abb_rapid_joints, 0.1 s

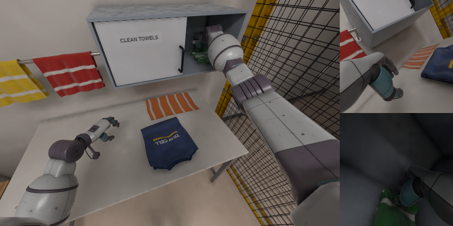R joints 82 13 -35 39 31 -40 2, 1102 -200 443, 48 -2 -88, 86 17 47, 1, tips 21 42 154, 29 63 155, 5 63 155. L joints -8 25 14 129 39 -51 -9, 530 327 183, 45 -11 -89, -86 21 -46, 49, tips 22 -23 153, 30 -93 154, 6 -93 155. Torso joints 563. Base. Head 0 46. Camera 115 0 764, 69 0 -72, 0 -100 0
T_ROB_R: MoveAbsJ [82.3,12.8,-35.3,39.2,31.4,-40.4,1.9], vmax, fine, tool0;
T_ROB_R: g_MoveTo 1.0;
T_ROB_R: Set_thumb [21.0,41.8,153.6];
T_ROB_R: Set_index [29.0,63.2,155.1];
T_ROB_R: Set_middle [4.6,63.1,154.6];
T_ROB_L: MoveAbsJ [-7.9,24.6,14.1,129.1,39.2,-50.7,-9.3], vmax, fine, tool0;
T_ROB_L: g_MoveTo 49.2;
T_ROB_L: Set_thumb [21.6,-23.3,153.4];
T_ROB_L: Set_index [30.0,-93.0,154.3];
T_ROB_L: Set_middle [5.8,-92.9,154.7];
Set_torso [562.6];
Set_base [0.0,0.0,0.0];
Set_head [-0.1,46.0];

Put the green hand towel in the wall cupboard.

T_ROB_R: MoveAbsJ [81.1,13.4,-34.9,41.0,30.5,-38.6,3.0], vmax, fine, tool0;
T_ROB_R: g_MoveTo 23.2;
T_ROB_R: Set_thumb [21.1,31.9,153.1];
T_ROB_R: Set_index [29.9,81.4,155.1];
T_ROB_R: Set_middle [5.7,83.1,155.0];
T_ROB_L: MoveAbsJ [-7.8,24.6,14.1,129.1,39.2,-50.8,-9.3], vmax, fine, tool0;
T_ROB_L: g_MoveTo 49.4;
T_ROB_L: Set_thumb [21.7,-23.1,153.4];
Set_base [-0.1,-0.1,0.0];
